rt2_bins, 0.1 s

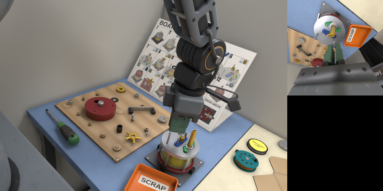R 460 -106 129, 0 1 -100, -79 -61 -1, 8. Base. Camera 58 -277 455, 70 49 -52, 64 -75 15

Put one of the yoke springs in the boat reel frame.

0 128 128 127 127 130 126 236 128 128 128
